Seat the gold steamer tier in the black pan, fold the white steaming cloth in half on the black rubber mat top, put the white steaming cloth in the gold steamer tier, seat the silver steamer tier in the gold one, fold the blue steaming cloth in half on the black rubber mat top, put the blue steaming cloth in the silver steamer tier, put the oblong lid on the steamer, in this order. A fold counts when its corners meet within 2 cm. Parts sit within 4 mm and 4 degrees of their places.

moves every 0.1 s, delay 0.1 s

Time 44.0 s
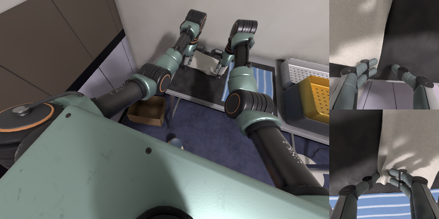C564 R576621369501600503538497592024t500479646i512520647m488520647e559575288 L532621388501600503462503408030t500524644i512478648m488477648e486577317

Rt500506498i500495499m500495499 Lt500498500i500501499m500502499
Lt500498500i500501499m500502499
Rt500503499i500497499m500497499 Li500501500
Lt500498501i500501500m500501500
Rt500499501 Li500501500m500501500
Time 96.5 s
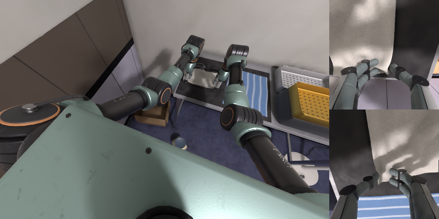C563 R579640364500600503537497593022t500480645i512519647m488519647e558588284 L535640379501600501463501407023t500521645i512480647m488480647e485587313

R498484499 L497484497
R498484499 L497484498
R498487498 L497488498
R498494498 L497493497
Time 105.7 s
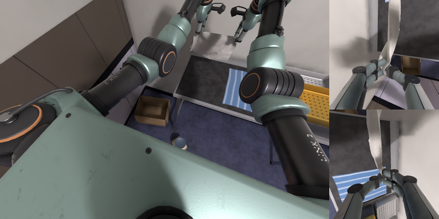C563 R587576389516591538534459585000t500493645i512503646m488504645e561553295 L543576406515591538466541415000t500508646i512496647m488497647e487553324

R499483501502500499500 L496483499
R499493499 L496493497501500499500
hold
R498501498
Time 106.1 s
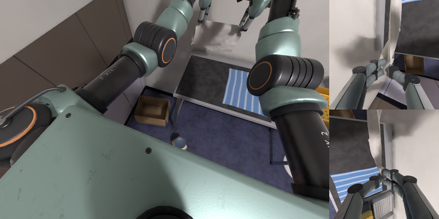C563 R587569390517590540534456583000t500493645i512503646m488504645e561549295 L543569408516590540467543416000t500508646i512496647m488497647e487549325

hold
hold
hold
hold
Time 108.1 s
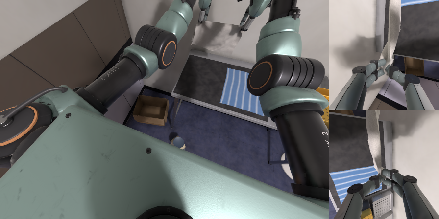C563 R588569390517590540534456583000t500493645i512503646m488504645e565549293 L544569407517590540467543416000t500508646i512496647m488497647e491550323

B499448501
B499442500
B500438500
R497502504 B501435500
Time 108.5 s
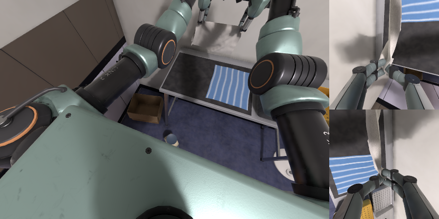C563 R587569392517590540534456583000t500493645i512503646m488504645e564548296 L543569409517590541467544417000t500508646i512496647m488497647e489550326

B502434500
B500435499
B500437499
R511505496 L510502497 B500439499
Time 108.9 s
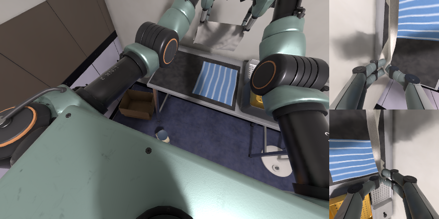C563 R593567390517590541533456583000t500493645i512503646m488504645e575548293 L549568406517590541467544416000t500508646i512496647m488497647e500546322

B500445500
L494503506500500500500 B500453501
R492496500 L493498502 B500463501
R492495498501500499500 L493497499 B500471501
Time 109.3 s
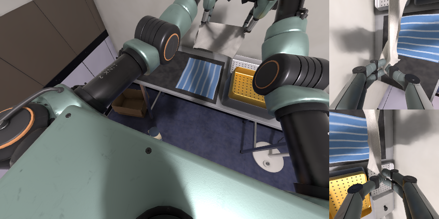C563 R593569390516590540534457584000t500493645i512503646m488504645e570547293 L548569407516590541466544417000t500508646i512496647m488497647e495543322

B499482500
L498500498500500499500 B499491499
B499494500
B498486501
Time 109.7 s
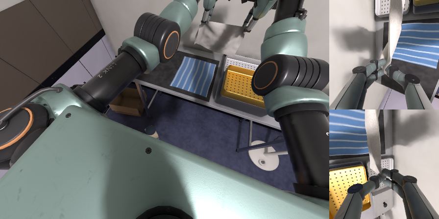C563 R593569390517590541534456583000t500493645i512503646m488504645e569548295 L549568408517590541467544417000t500508646i512496647m488497647e494543323

B496474501
B494461501
B492451500
B491445500
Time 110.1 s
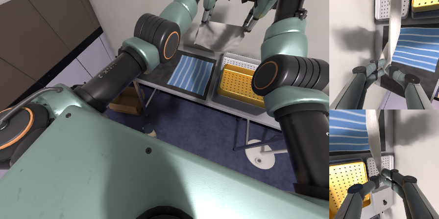C563 R594568390517590541534456583000t500493645i512503646m488504645e574548292 L550569407517590541467544416000t500508646i512496647m488497647e499543321

B490439501
B490438502
B490438501
B491442500
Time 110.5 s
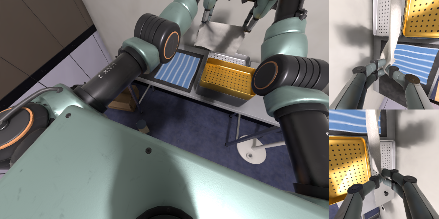C563 R593569390517590541534456583000t500493645i512503646m488504645e573548292 L549569408517590541467544417000t500508646i512496647m488497647e497543321

B492447501
B493455501
B494464500
B495475500
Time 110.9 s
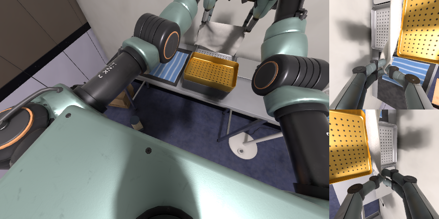C563 R593569390516590541534456583000t500493645i512503646m488504645e570548294 L549569408516590541467544417000t500508646i512496647m488497647e495543323

B498487500
hold
hold
hold
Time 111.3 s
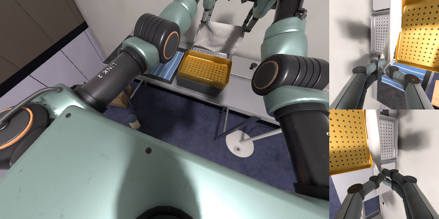C563 R593569390517590541534456583000t500493645i512503646m488504645e569548295 L549569408517590541467544417000t500508646i512496647m488497647e494543324

hold
hold
hold
hold
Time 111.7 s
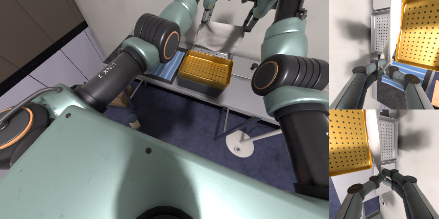C563 R593568390517590541534456583000t500493645i512503646m488504645e570548294 L549569408517590541467544417000t500508646i512496647m488497647e494543323

hold
hold
hold
hold
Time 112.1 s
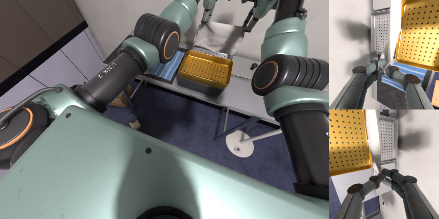C563 R593569390517590541534456583000t500493645i512503646m488504645e570548294 L549569408517590541467544417000t500508646i512496647m488497647e494543323

hold
hold
hold
hold
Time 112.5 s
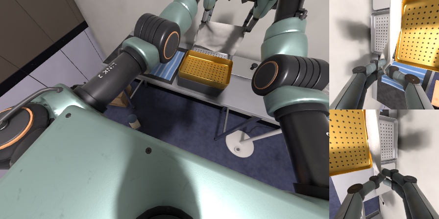C563 R593569390517590541534456583000t500493645i512503646m488504645e570548294 L549569408517590541467544417000t500508646i512496647m488497647e494543323

hold
hold
hold
hold
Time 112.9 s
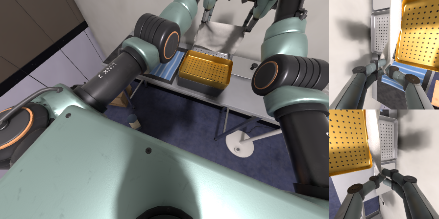C563 R593569390517590541534456583000t500493645i512503646m488504645e570548294 L549569408517590541467544417000t500508646i512496647m488497647e494543323

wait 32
R499500497 L498500497
R496504495498500501500 L495504495498502501500
R493509492496500502500 L492509492496504502500
R490517489494500502500 L489518490495507503500
R488527487493500503500 L488527488494508503500
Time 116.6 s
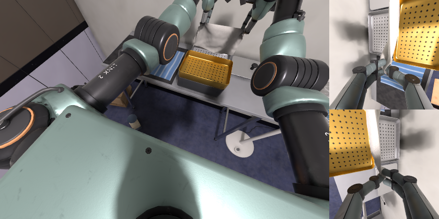C563 R591572388515592537535460585000t500493645i512503646m488504645e569551294 L547572406517592536462540417000t500508646i512496647m488497647e494549324

R491534488492500503500 L490534488494506503500
R494538487492500503500 L494538488494504503500
R494540481492500503500 L494539482493502504500
R493538476492500504500 L492537475492499504500
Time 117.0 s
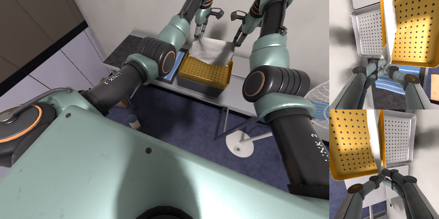C563 R588588383511596526536472589000t500493645i512503646m488504645e568561293 L544588401515595526454530417000t500508646i512496647m488497647e493562322

R491535471492500504500 L490536471491497505500
R489535468491500504500 L489536469490496505500
R489534469491500504500 L489534469490495505500
R490532471492500503500 L489532471490495506500
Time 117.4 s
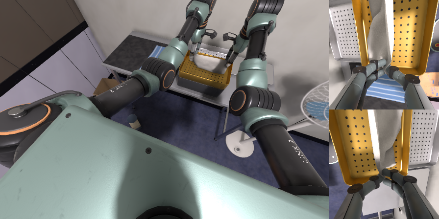C563 R583604370505599514537486592000t500493645i512503646m488504645e565577289 L539604388508599513456515411000t500508646i512496647m488497647e494575317

R492528475496500503500 L491527476490496505500
R494521480500500502500 L493521482491497504500
R496513486502500501500 L495514488493497503500
R497507492502500501500 L497507492496498502500
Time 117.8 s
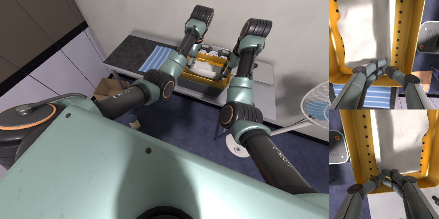C563 R580616360501599510538490592000t500493645i512503646m488504645e561590283 L536616378500600498461498408000t500508646i512496647m488497647e493580315

R499502496 L498502496498499501500
hold
hold
R499499499
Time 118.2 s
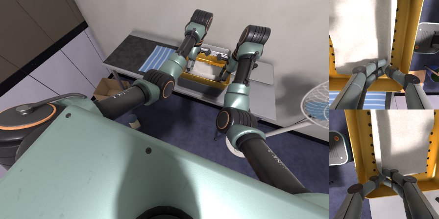C563 R580617359501599511538490592000t500493645i512503646m488504645e561591282 L536617378499600496462496407000t500508646i512496647m488497647e493579315

R499499499
hold
L500498499
R501498500 L500497500
hold
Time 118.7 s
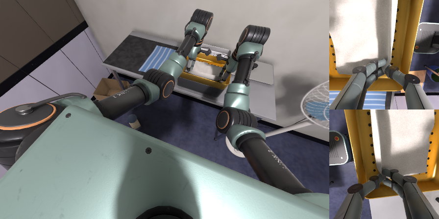C563 R580617360501599511538490592000t500493645i512503646m488504645e561591283 L536617378499600497462496407000t500508646i512496647m488497647e494579316

hold
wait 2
R500494501500500499500 L501494501502500499500
R502489505 L502489505505500499500
R504483511500500498500 L504483510508500498500
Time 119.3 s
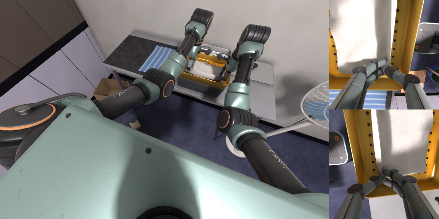C563 R580615361501599511538490592000t500493645i512503646m488504645e562588284 L536615379500600499462499407000t500508646i512496647m488497647e494578316

R506477515501500497500 L505478514509500496500
R507473518503500497500 L507474517510500495500
R508473520506500496500 L508473520510500496500
R508473521508500496500 L508473520510500496500
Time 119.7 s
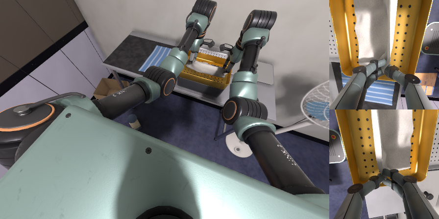C563 R584605368505599514537485592000t500493645i512503646m488504645e565578289 L539606386505599513463514408000t500508646i512496647m488497647e495574317

R508474520509500497500 L508474520510500496500
R507480515507500497500 L506480516507500497500
R504487510505500498500 L504487510504500498500
R502493504 L501493504
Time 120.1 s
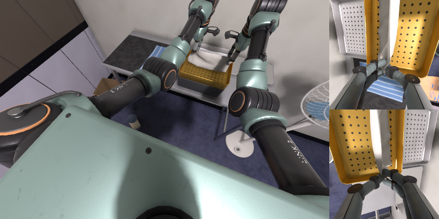C563 R587596377510597524536474590000t500493645i512503646m488504645e566571291 L543596395510597524464526411000t500508646i512496647m488497647e495568320

R500497500 L499497500501500500500
hold
hold
hold
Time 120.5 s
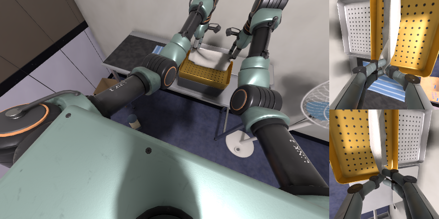C563 R587595378510596525536473589000t500493645i512503646m488504645e566571291 L543595396510596525464527411000t500508646i512496647m488497647e495568320

hold
R500499498
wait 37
R498504494499500500500 L498504494499500501500
R496510489497500501500 L496511489496500501500
R493518483495500502500 L493519483493500502500
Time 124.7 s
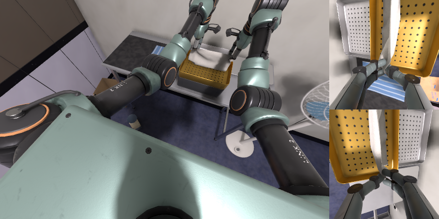C563 R587597376510597524536474589000t500493645i512503646m488504645e566574290 L543597394509597524463525410000t500508646i512496647m488497647e495570319

R490525477492500503500 L490524478491500504500
R489529475491501504500 L489529475490500504500
R490528475492501503500 L490528475490500504500
R491525478495500502500 L491525478490500504500
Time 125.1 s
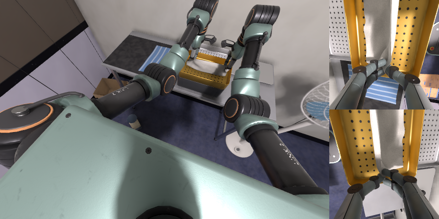C563 R583608367505599513538486591000t500493645i512503646m488504645e563583287 L539608385504599510463511408000t500508646i512496647m488497647e494578316

R493520482 L493520482491500504500
R495513487 L494513488493500503500
R497507492 L496507493495500502500
R498503496 L498503496
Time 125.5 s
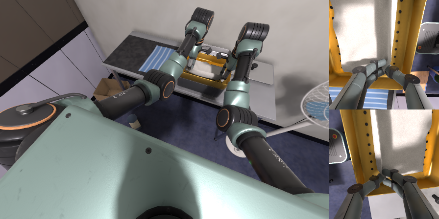C563 R580616360504599510538489592000t500493645i512503646m488504645e560590283 L536616378499600498462498407000t500508646i512496647m488497647e494579316

L499500498
R500499499
hold
hold
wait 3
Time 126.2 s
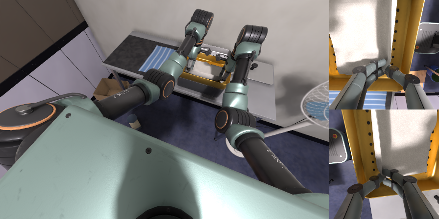C563 R580617360504599510538489592000t500493645i512503646m488504645e560590283 L536617378499600497462497407000t500508646i512496647m488497647e494579315

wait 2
Rt500524485i500482490m500484491 Lt500473483i500522488m500519489
Rt500511493i500494496m500495497 Lt500488492i500507494m500505495
Rt500494499i500510500m500509501 Lt500508498i500488498m500487499
Rt500487501i500516501m500515502 Lt500517499i500481499m500480500
Rt500485501i500518501m500517502 Lt500519500i500478500m500479501
Rt500489501i500512501m500511501 Lt500513501i500485501m500486501
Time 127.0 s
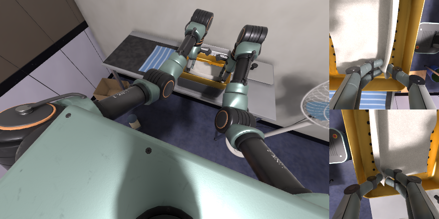C563 R580617360504599510538489592016t500483645i512516646m488516647e560590283 L536617378499600497462497407022t500521645i512482646m488481646e494579315

Rt500496500i500505500m500504500 Lt500505501i500494501m500495501
hold
R500497500i500499500 L500497500t500499500i500501500m500501500
R500493501501500499500 L500493501501500499500t500499500i500501500
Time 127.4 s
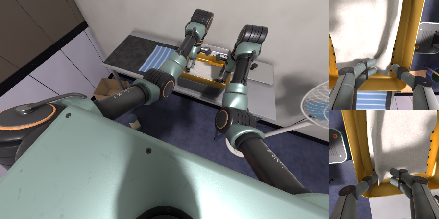C563 R580617360504599510538489592025t500478645i512521646m488520647e560590283 L536617378499600497462497407033t500526646i512475647m488476647e494579316

R501487504503500499500 L501486504503500499500
R503479507505500499500 L503479507505501498500
R505472510505500498500 L503475509506502497500
R507467511504500498500 L500477510506504497500
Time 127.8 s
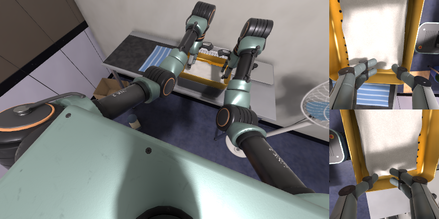C563 R582608363506599516538483591024t500479645i512520646m488520647e561587285 L537609382502600504461504408032t500525646i512476647m488476646e494576317

R509463512 L497483510505507496500
R512458513499499500500 L493489510504512495500
R513455514498499501500 L490494509504515494500
R513455513498500501500 L489496509505516493500
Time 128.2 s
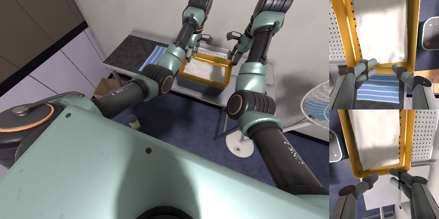C563 R587591370506599515537483591024t500479645i512520646m488520647e568570291 L535603387510599509447513416032t500525646i512476647m488476646e491577318

R512461510498500501500 L488497509505516494500
R508472506 L488496509504516494500
R504484503 L489497509504517494500
R501493501500500500500 L489497509504517494500
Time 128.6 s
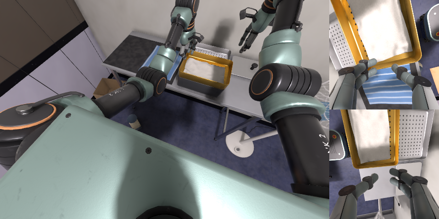C563 R591578374506599513537486592024t500479645i512520646m488520647e572552294 L530602391523597512430525434032t500525646i512476647m488476646e485581321

L489496510504516494500
L489497509504516494500
L489497509504517494500
L489497509504516493500
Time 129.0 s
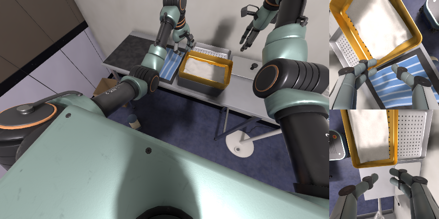C563 R591578374505599513537486592024t500479645i512520646m488520647e572551294 L526601396534593510418535455032t500525646i512476647m488476646e477582324

L487498509504516493500
L485502506504516493500
L483506504504516492500
L480510502503516492500
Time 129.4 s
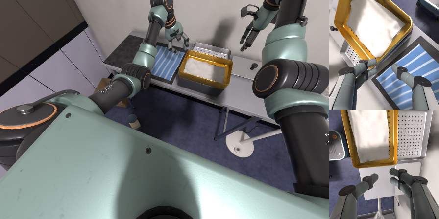C563 R591578374505599513537486592024t500479645i512520646m488520647e572551294 L520602399547588506414547478032t500525646i512476647m488476646e468584327

L478513500502516492500
L478514500502515491500
L478515499502515491500
L479513499502515492500
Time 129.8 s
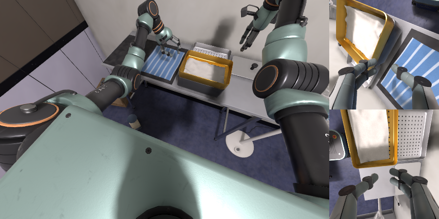C563 R591578374505599513537486592024t500479645i512520646m488520647e572551294 L511609399558581496419558501032t500525646i512476647m488476646e457586328

L483511499502512493500
L487508499501509495500
L493504499501505497500
hold
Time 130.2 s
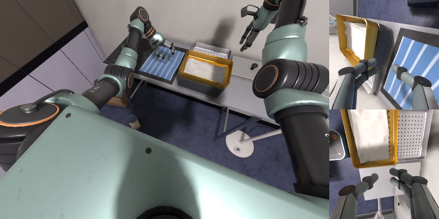C563 R591578374506599513537486592024t500479645i512520646m488520647e572551294 L505613400564576489425565513032t500525646i512476647m488476646e452585329

L500499498
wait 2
L500499498
hold
B505502497
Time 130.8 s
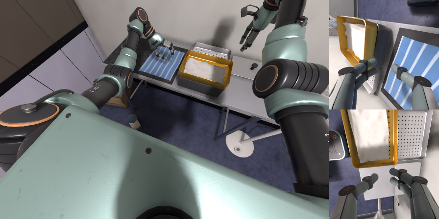C563 R591578374506599513537486592024t500479645i512520646m488520647e572551294 L505613399564576489425565513032t500525646i512476647m488476646e452586329

B515505491
B526509485
B535513480
B544515475
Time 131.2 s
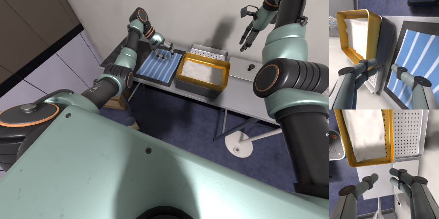C563 R591578374506599513537486592024t500479645i512520646m488520647e573550295 L505613400564576489425565513032t500525646i512476647m488476646e453585331

B550517471
B553518469
B553518469
B549516471
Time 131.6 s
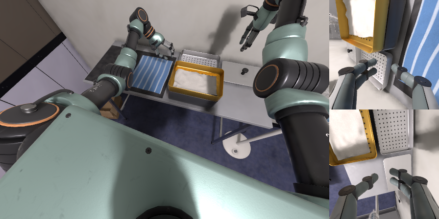C563 R591578374505599513537486592024t500479645i512520646m488520647e572551293 L505613399564576489425565513032t500525646i512476647m488476646e452585329

B546515473
B538513477
B530511482
B520507488
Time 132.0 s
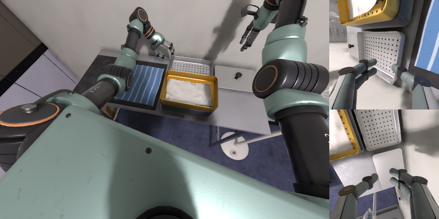C564 R591578373505599513537486592024t500479645i512520646m488520647e572551292 L505613399564576489425565513032t500525646i512476647m488476646e452586328

B509503494
hold
hold
hold
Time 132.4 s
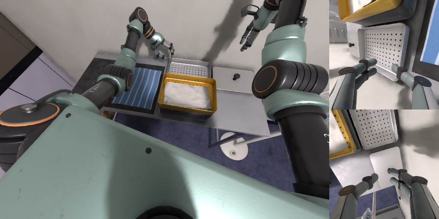C563 R591578373506599513537486592024t500479645i512520646m488520647e572551294 L505612399564576489425565513032t500525646i512476647m488476646e452586329

hold
hold
hold
hold
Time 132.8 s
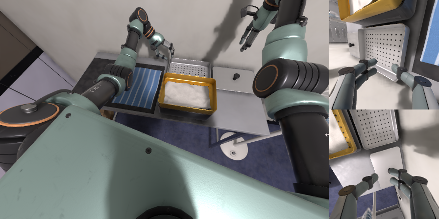C563 R591578374505599513537486592024t500479645i512520646m488520647e572551293 L505613399564576489425565513032t500525646i512476647m488476646e452586329

hold
hold
L502499496497499502500
L505499493494497504500
